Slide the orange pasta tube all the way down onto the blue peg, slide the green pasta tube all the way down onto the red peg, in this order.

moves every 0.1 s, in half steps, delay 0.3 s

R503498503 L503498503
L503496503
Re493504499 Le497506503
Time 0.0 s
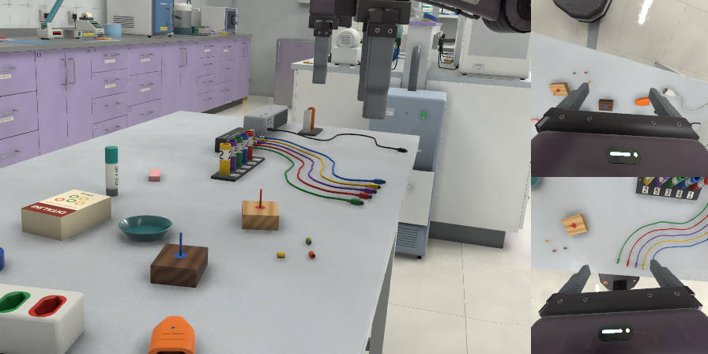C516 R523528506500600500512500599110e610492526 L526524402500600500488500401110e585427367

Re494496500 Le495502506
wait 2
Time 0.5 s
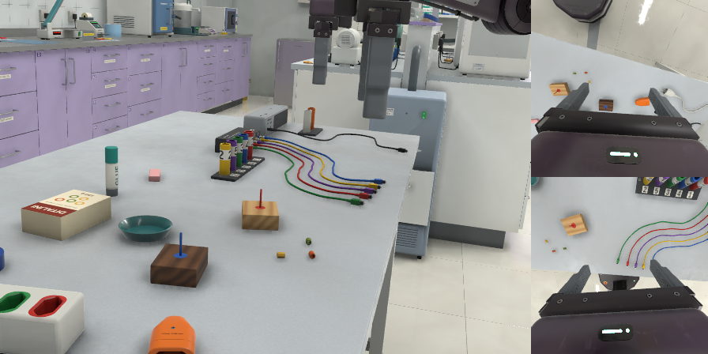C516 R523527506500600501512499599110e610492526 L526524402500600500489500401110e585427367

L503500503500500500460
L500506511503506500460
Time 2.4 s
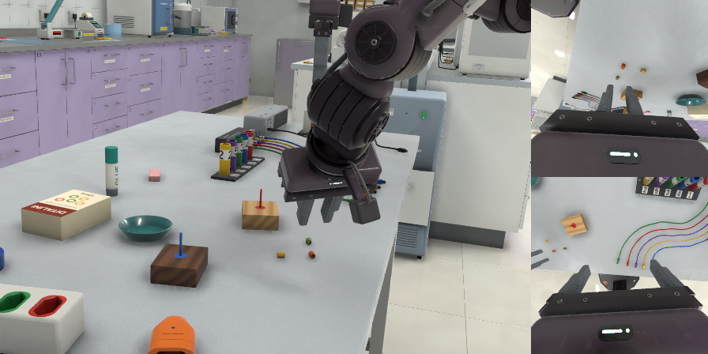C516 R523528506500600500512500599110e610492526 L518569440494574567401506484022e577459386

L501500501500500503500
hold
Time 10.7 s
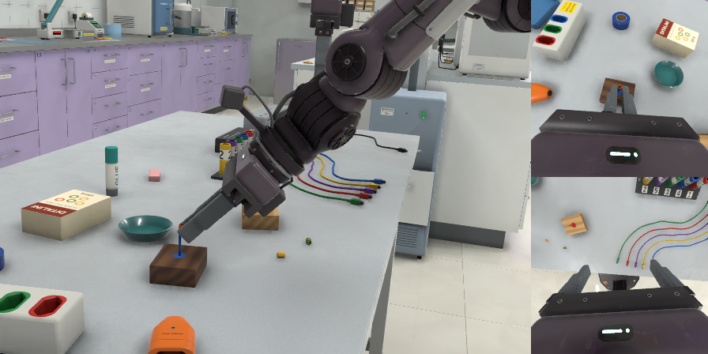C516 R523528506500600500512500599110e610492526 L477569421428570499498500600008e571462400

hold
hold
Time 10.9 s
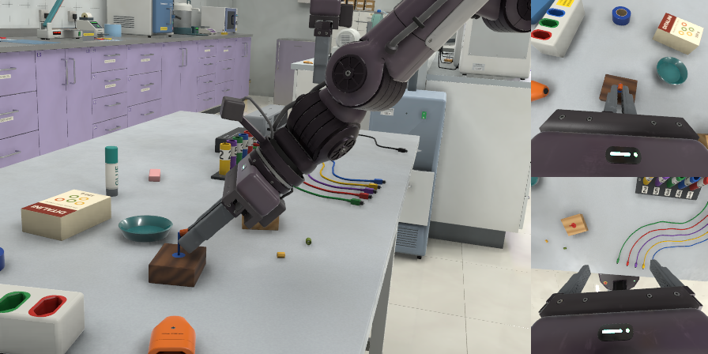C516 R523528506500600500512500599110e609492526 L477572421429571499498500600007e572464402

hold
hold
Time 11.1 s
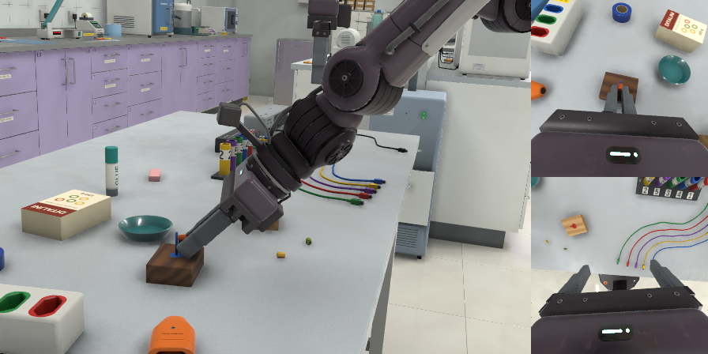C516 R523528506500600500512500599110e610492526 L477573421429571499498500600018e572464402

L501498501
hold
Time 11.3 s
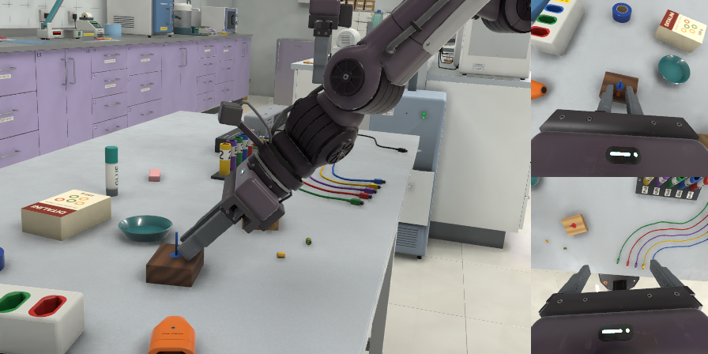C516 R523528506500600500512500599110e610492526 L477572421429571499498500600022e572464401

hold
hold
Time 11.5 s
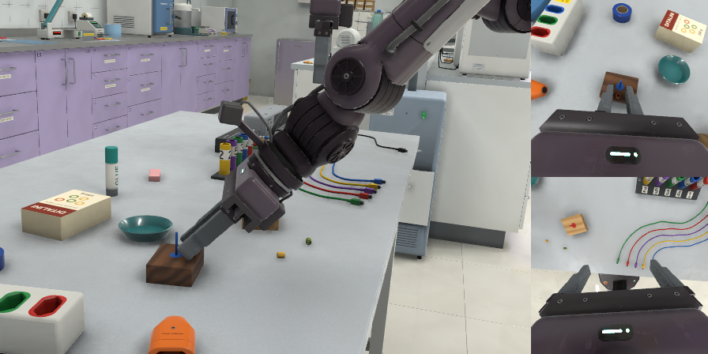C516 R523528506500600500512500599110e610492526 L477572421429571499498500600022e572464402

L508496500
L513494498500500500485
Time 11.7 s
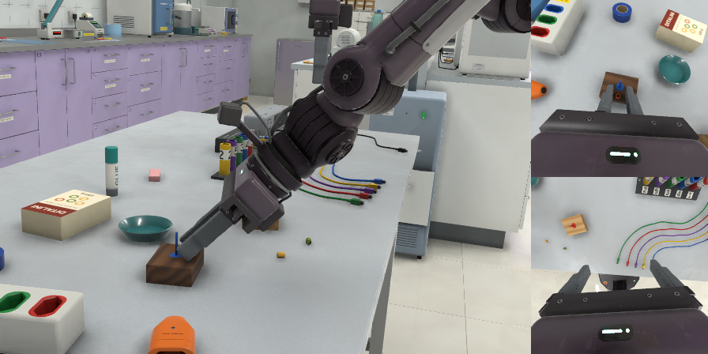C516 R523528506500600500512500599110e610492526 L477573421429571499498500600022e572464402

hold
hold
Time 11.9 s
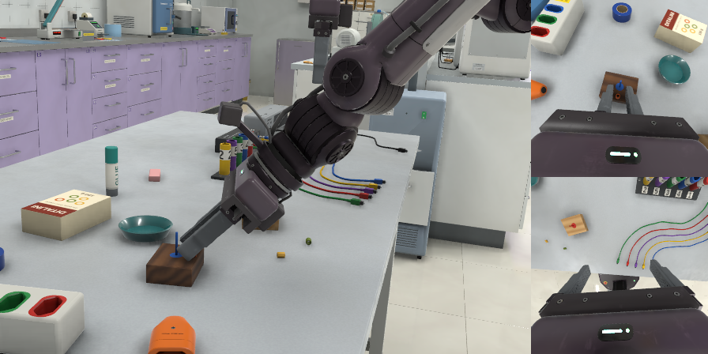C516 R523528506500600500512500599110e610492526 L478573421429571499498500600022e572464401

hold
hold
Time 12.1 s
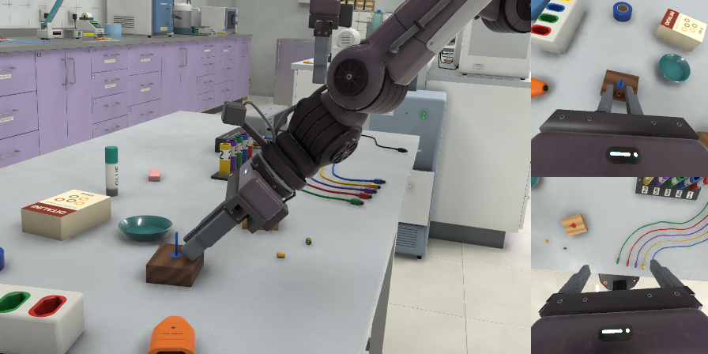C516 R523528506500600500512500599110e610492526 L478572420429571499498500600022e572463400

hold
hold
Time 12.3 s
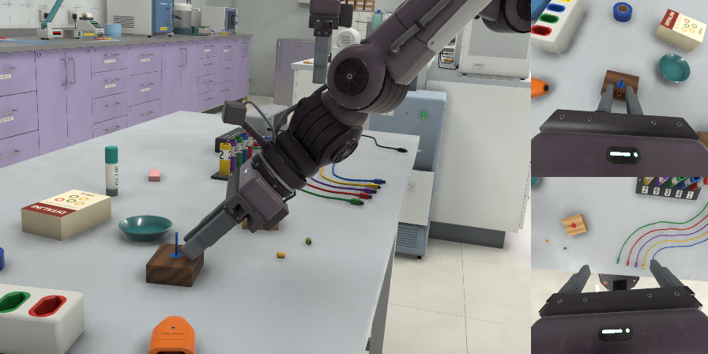C516 R523528506500600500512500599110e610492526 L478572420429571499498500600012e572463400

hold
hold
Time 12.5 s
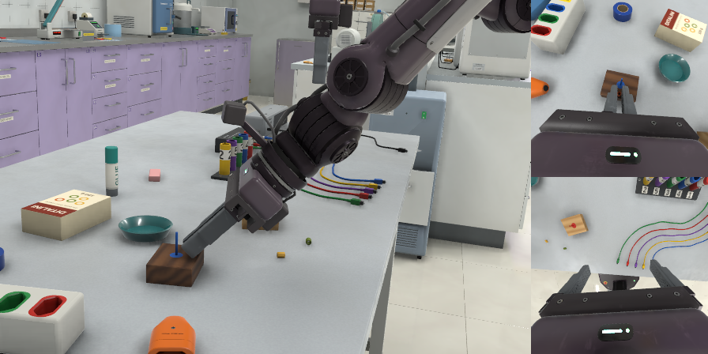C516 R523528506500600500512500599110e610492526 L478572420429571499498500600007e572463400

L504488501
L504478501
L501468501
L501462501
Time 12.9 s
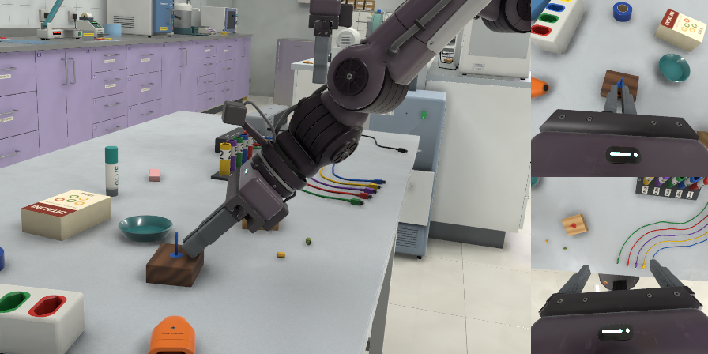C516 R523528506500600500512500599110e610492526 L479572420429571499498500600007e572463399

L497460500
L492466503
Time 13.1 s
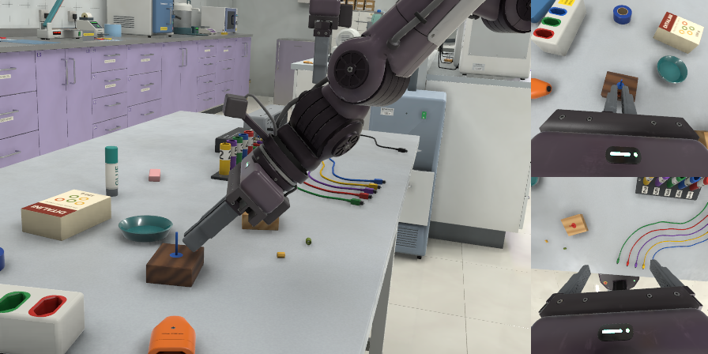C516 R523528506500600500512500599110e610492526 L478569420429571499498500600007e571460397

L486476503
L482484505
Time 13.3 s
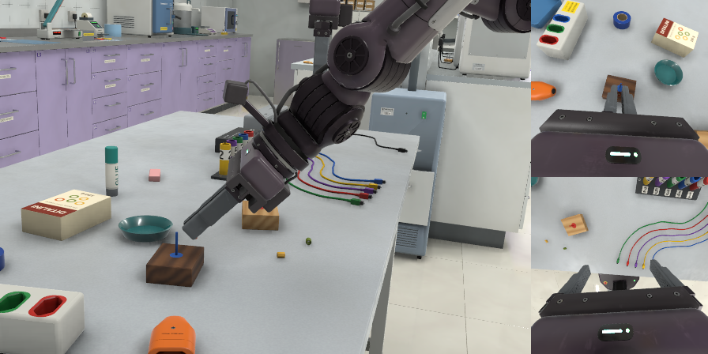C516 R523528506500600500512500599110e610492526 L478564420429571499498500600007e571457394

L485494505
L490500505
